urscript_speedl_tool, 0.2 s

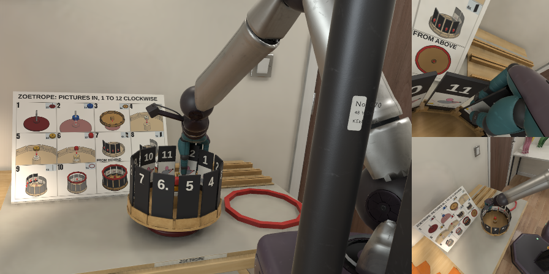R -31 344 927, -6 100 3, 5 -3 100, 0, tips 15 38 125, 21 54 126, 4 53 124, -13 49 122, -28 50 109. Base. Camera 460, 2 26 97, 100 -8 0

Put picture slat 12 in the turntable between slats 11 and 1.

speedl(in_tool([0.007, 0.000, 0.024, 0.00, -0.15, -0.01]), a=5)
rq_move(255)
set_thumb([0.000, 0.000, 0.000])
set_index([0.000, 0.000, 0.000])
set_middle([0.000, 0.000, 0.000])
set_ring([0.000, 0.000, 0.000])
set_little([0.000, 0.000, 0.000])
set_base([0.000, 0.000, 0.00])
